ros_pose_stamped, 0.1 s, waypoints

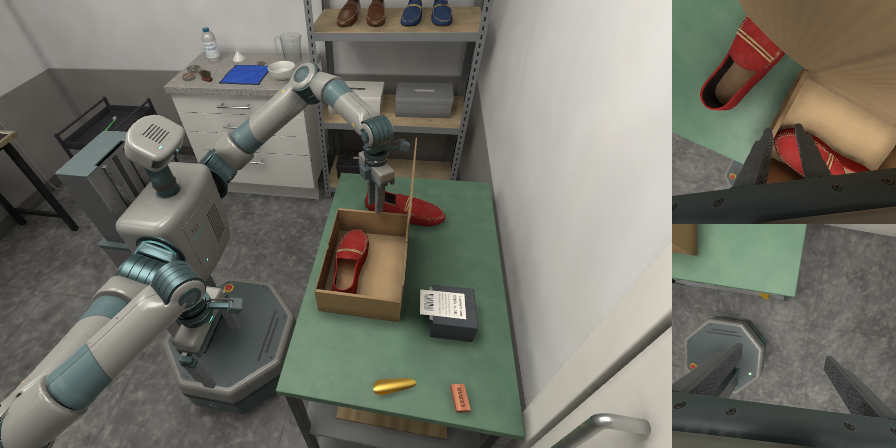R 351 -388 153, 0 0 -100, 0 -100 0, 128. L 634 150 143, 0 -1 -100, 59 -81 1, 34. Base. Camera 726 -697 929, -18 68 -71, 98 19 -7
right_pose: {position: {x: 0.3510, y: -0.3880, z: 0.1534}, orientation: {x: -1.000, y: 0.000, z: 0.001, w: 0.002}}
right_gripper: {position: 0.1280}
left_pose: {position: {x: 0.6340, y: 0.1497, z: 0.1431}, orientation: {x: 0.951, y: 0.309, z: -0.001, w: 0.004}}
left_gripper: {position: 0.0341}
base: {forward: 0.0000, left: 0.0000, turn_left: 0.000}

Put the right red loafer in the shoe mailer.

right_pose: {position: {x: 0.3506, y: -0.3875, z: 0.1539}, orientation: {x: -1.000, y: 0.000, z: 0.000, w: 0.000}}
left_pose: {position: {x: 0.6529, y: 0.2843, z: 0.1341}, orientation: {x: 1.000, y: 0.007, z: 0.006, w: 0.005}}
base: {forward: -0.0001, left: 0.0006, turn_left: 0.000}
